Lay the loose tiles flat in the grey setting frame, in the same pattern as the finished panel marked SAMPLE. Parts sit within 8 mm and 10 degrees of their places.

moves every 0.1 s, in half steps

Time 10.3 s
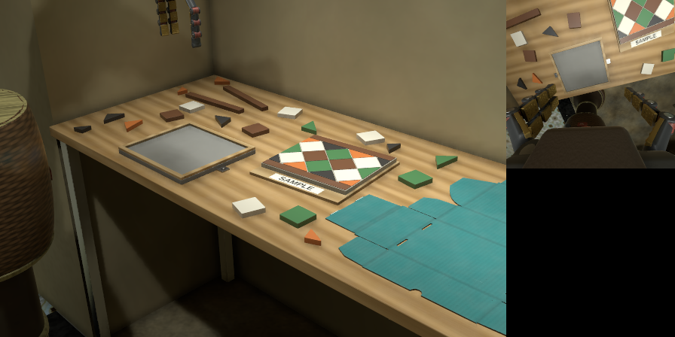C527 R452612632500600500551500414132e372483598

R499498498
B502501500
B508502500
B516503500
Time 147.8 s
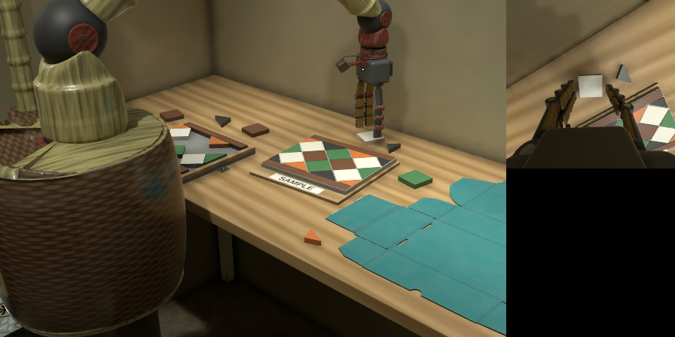C527 R564677652500600500529500404065e493544604

hold
R499496498
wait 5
R499504498
R499510498500498500500
R499512498
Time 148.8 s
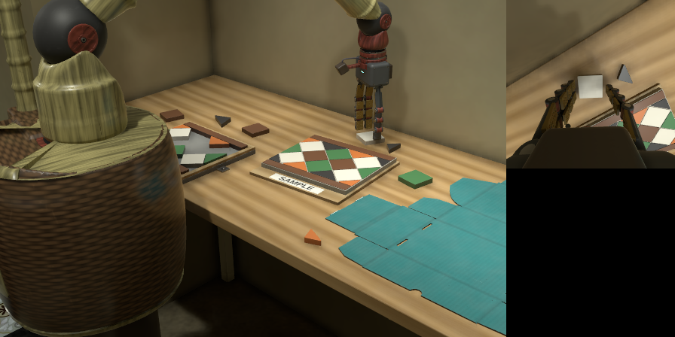C527 R563679652500600500530500405065e494545604

R500508498500500498481
R500504498
R499502498
hold
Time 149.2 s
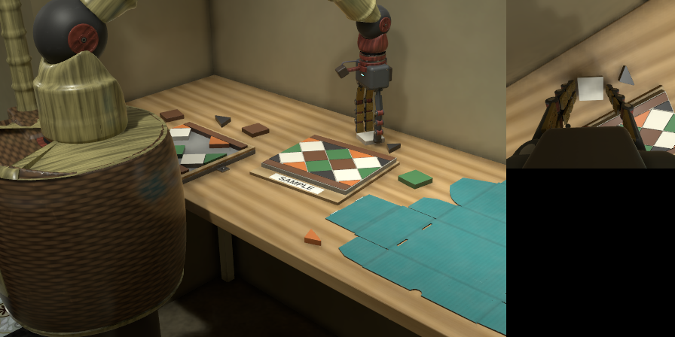C527 R564681652501600500529500404063e494546604

hold
hold
hold
hold
hold
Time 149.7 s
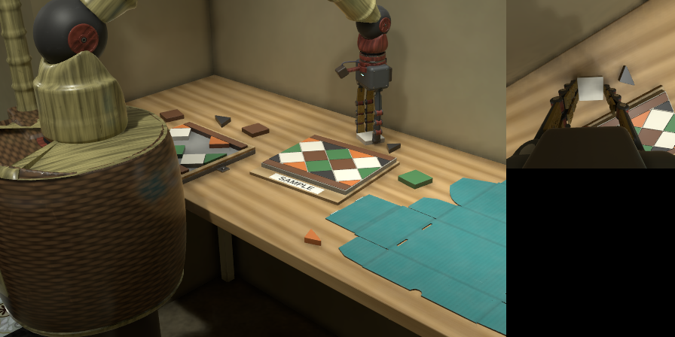C527 R564681652501600500529500404054e494546604

R499486496
R497474495
R487454495
R471442493500498500500
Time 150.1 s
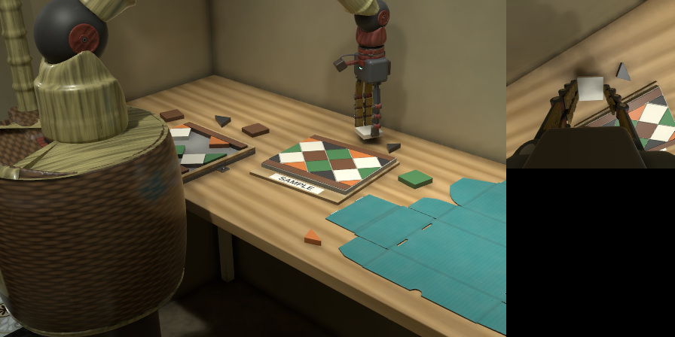C527 R562675652501600500530500404054e492542603

R443438488500494500500
R416446483500488502500
R400462480500478502500
R394476478498468501500
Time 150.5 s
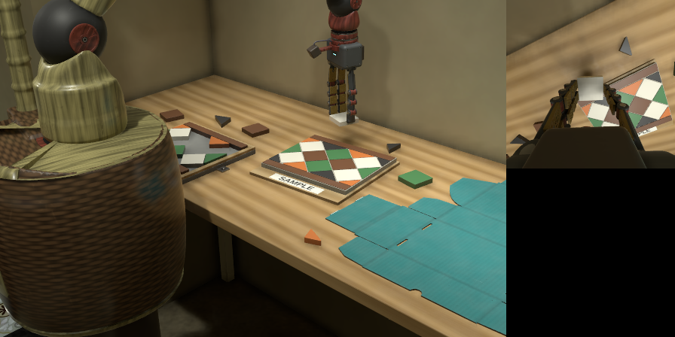C527 R543665649501600500542500409054e482526600

R392488478498464501500
R394492478500462502500
R392496478500462502500
R392496478500462502500
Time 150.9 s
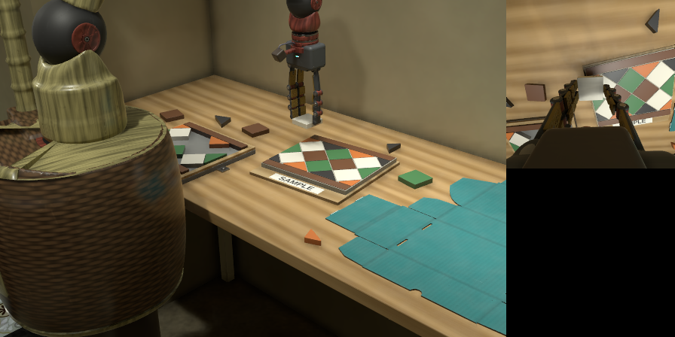C527 R520664645501600500566499424054e470515598

R392496478500460502500
R392496478500460502500
R392498478500462502500
R392500478500462502500
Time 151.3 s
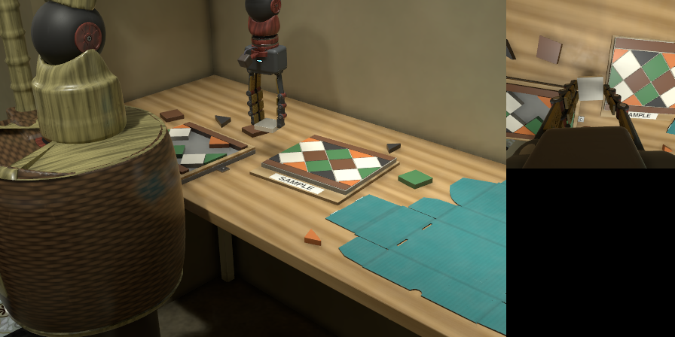C527 R496664641501600500585499447054e458508597

R392502478500462502500
R394506478500462502500
R402512480500460502500
R412518481500460502500
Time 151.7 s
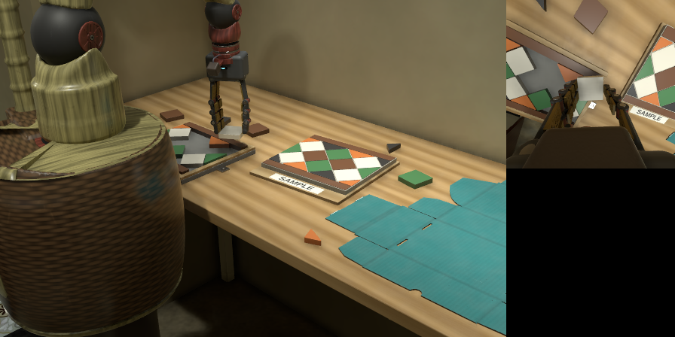C527 R477666637501600500596499471054e447504597

R437524487500464502500
R463528491501468502500
R484524496501476502500
R497514497500486502500
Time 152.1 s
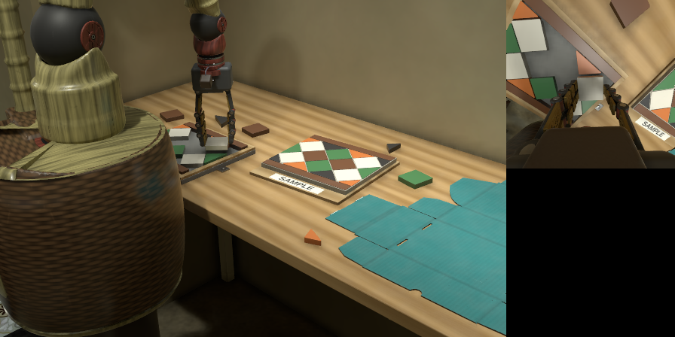C527 R467673635500600500600500496054e444506600

R500502498500494500500
hold
hold
hold
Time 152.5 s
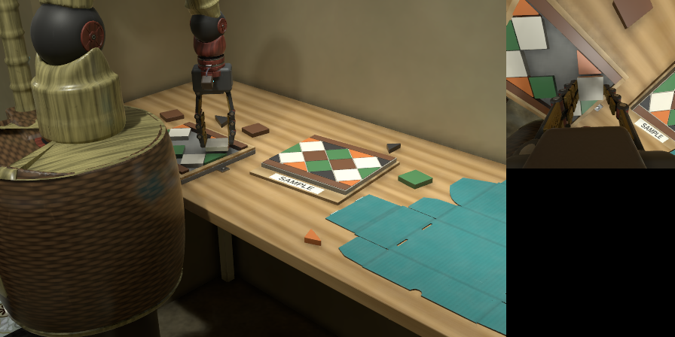C527 R467673635500600500600500497054e445507600

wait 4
R500496498
hold
hold
hold
R499498498
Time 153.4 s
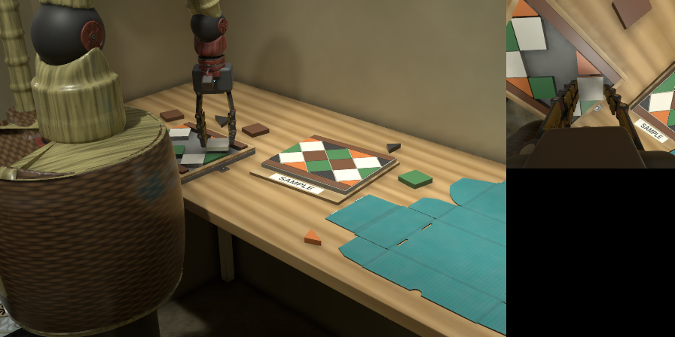C527 R467673635500600500600500497054e445507600

R499500498
R500504498
R500504498
R499504498
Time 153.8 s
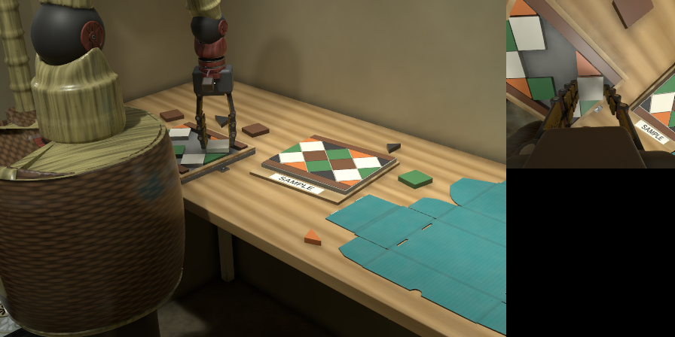C527 R467674635500600500600500497054e445508601

R499504498
R499506498
R500506498
R500504498
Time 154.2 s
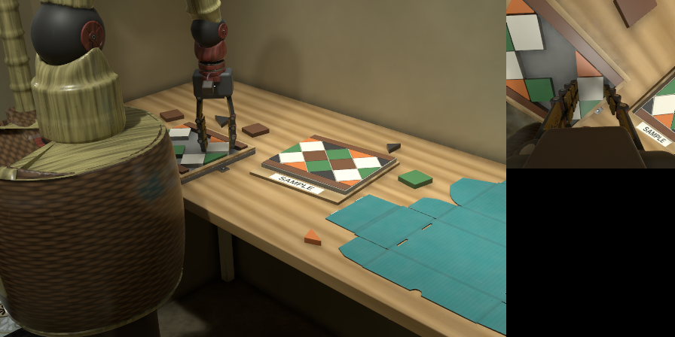C527 R467676636500600500600500497054e446509602

R499504498
R499502496
hold
R499496498
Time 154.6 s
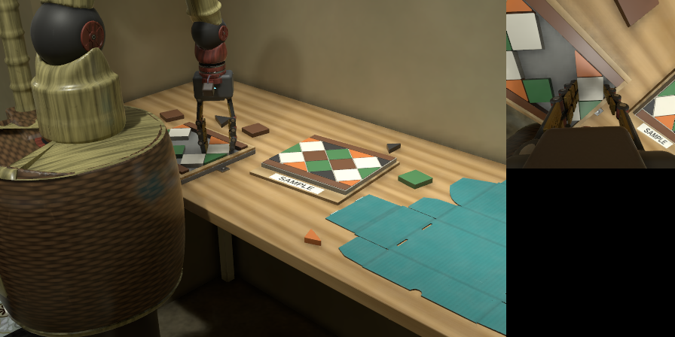C527 R467677635500600500600500497054e446510603

hold
hold
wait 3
R500496498500500500510
R500496498500502500507
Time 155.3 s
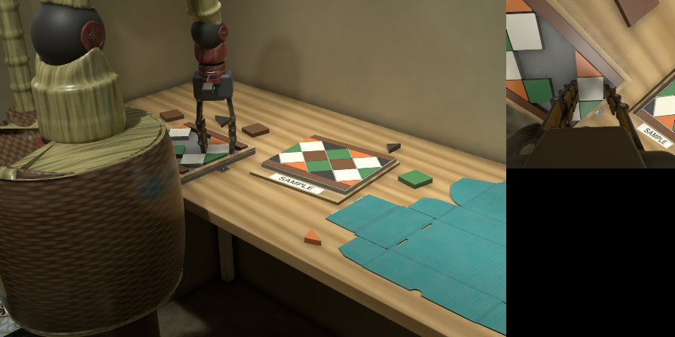C527 R467677635500600500600500497054e446510603

hold
hold
hold
hold
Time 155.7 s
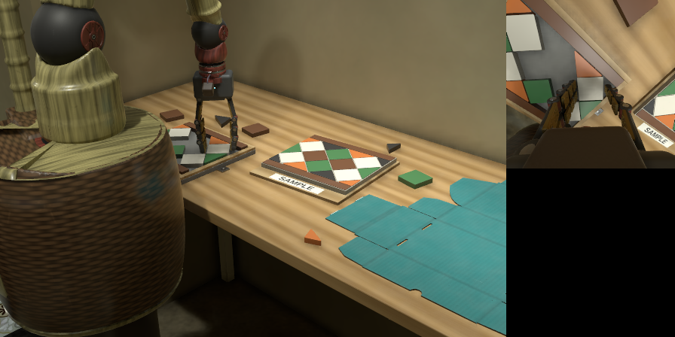C527 R467677636500600500600500496061e446510603

hold
hold
R499488498
R501476496
R515462491
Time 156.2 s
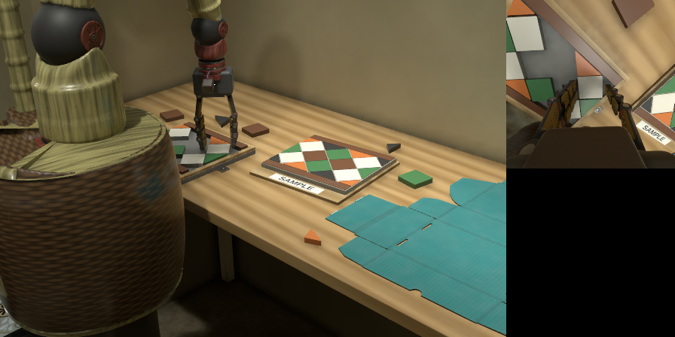C527 R468674635500600500600500496061e446509601

R533452483500498500504
R562454474
R585464465500496500500
R598476462500492500500
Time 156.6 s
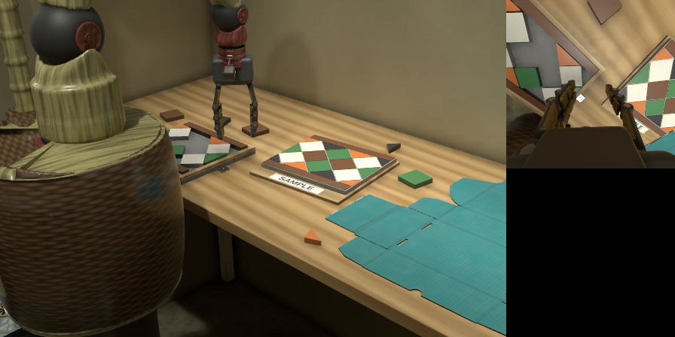C527 R480666630500600500600500498065e449503593

R600484461500488500500
R599492458498486500500
R601494459499484498500
R601496459500484498500
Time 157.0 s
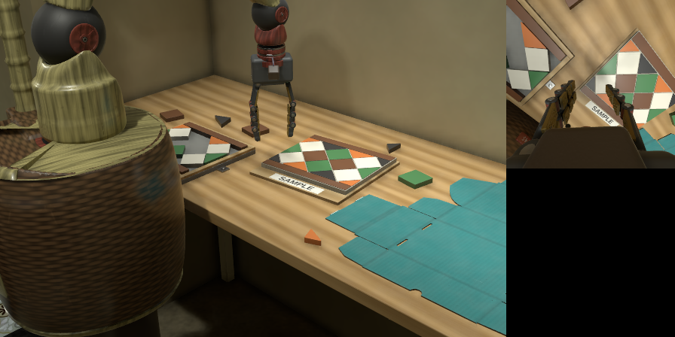C527 R504665621499600500599501510065e460505587

R601496459500486498500
R601498459499486498500
R600498461499484498500
R600498461499484498500
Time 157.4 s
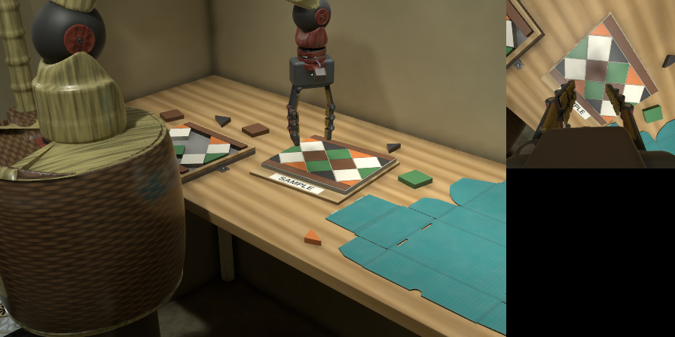C527 R526665612499600500598501521065e472509582

R601498459499486498500
R599498458500486498500
R601498459500484498500
R601500459499484498500
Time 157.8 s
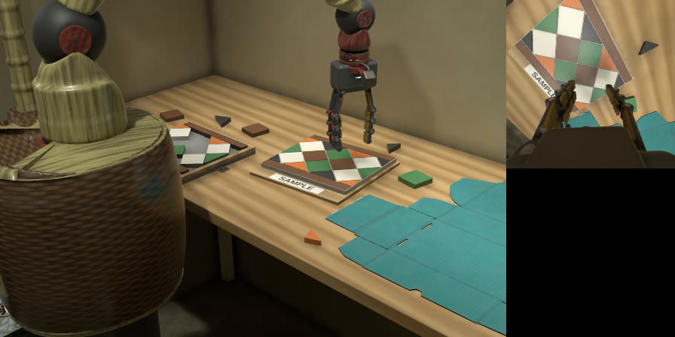C527 R548665604499600500595501532065e483515577

R600502461499484498500
R600506463500486498500
R598512462500486498500
R589522464500484498500
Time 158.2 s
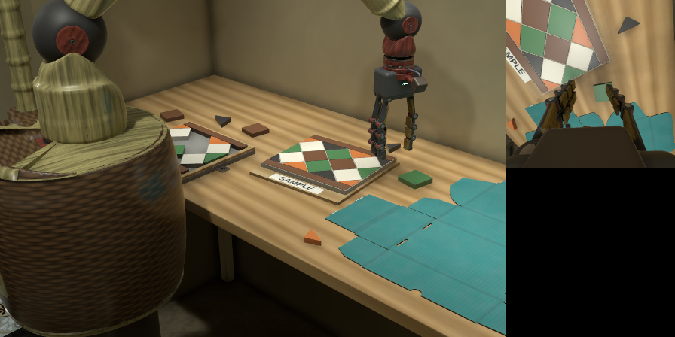C527 R570667595499600500590501543065e495524573

R576532469499484498500
R548538479499486496500
R523538491501488496500
R506524499501492496500
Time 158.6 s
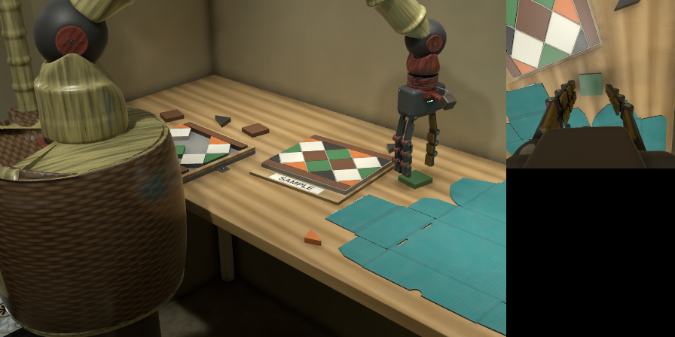C527 R580676591500600500586500552065e503535571

R498510501499494498500
R496502501
hold
hold
hold
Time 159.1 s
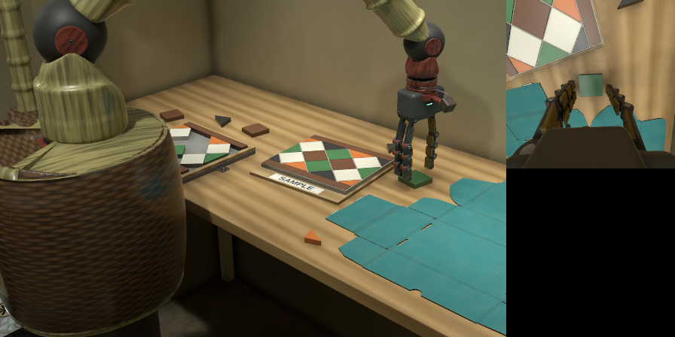C527 R580677591500600500585500553065e503536571

hold
hold
R495496503
hold
hold
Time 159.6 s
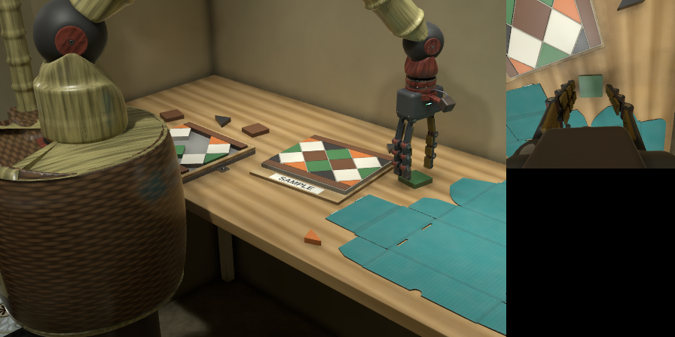C527 R580677592500600500585500553065e503536571

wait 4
R498504500
R500512500
R500514500502502500500
R500508500502502500481
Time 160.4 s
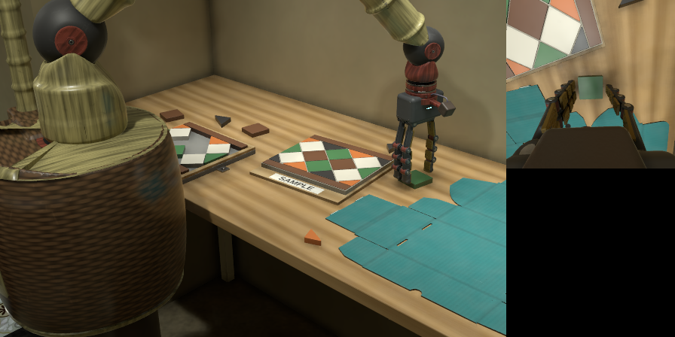C527 R580680592500600500585500553065e504538571

R498504500
hold
R496498499
hold
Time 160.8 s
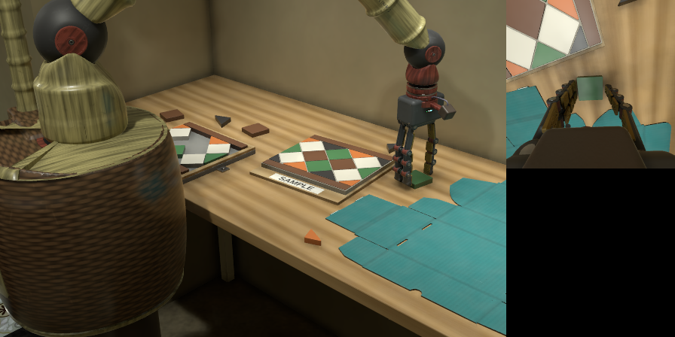C527 R580681592500600500585500553059e504539571

hold
hold
hold
hold
R498488500
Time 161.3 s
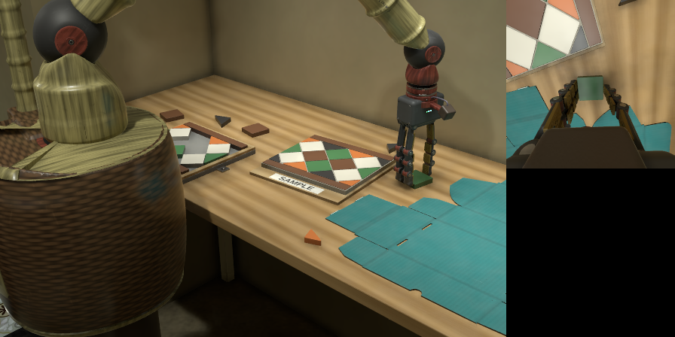C527 R580681592500600500585500553054e504539571

R496476501
R488456505
R475442510
R449440523500496500500
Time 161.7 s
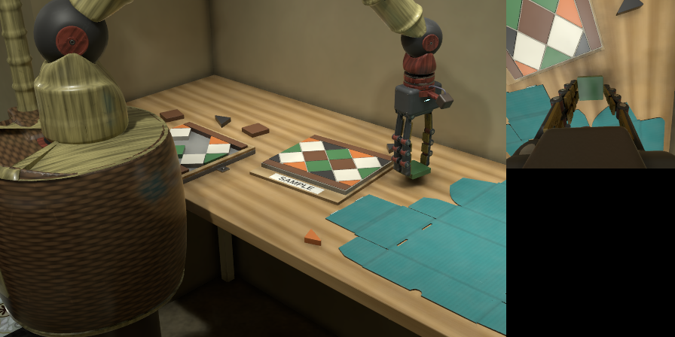C527 R578673593500600501585500553054e501532571

R424448533500492500500
R410462540498488500500
R405474543500484502500
R403486544500480502500
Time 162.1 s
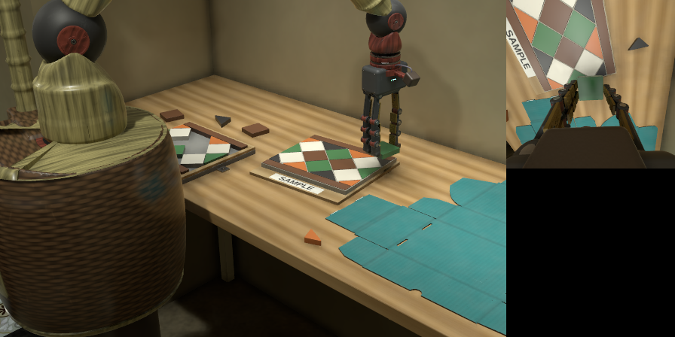C527 R562665600501600500581499558054e489520575

R405492543500480502500
R403496542500480502500
R403496542501480502500
R404496540501478502500
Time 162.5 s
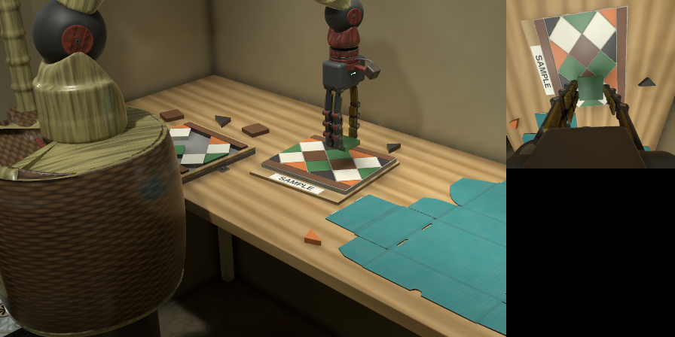C527 R539664611501600500570500571054e479513580

R404496540501478502500
R403496542500480500500
R405496543500480500500
R406498541501480502500
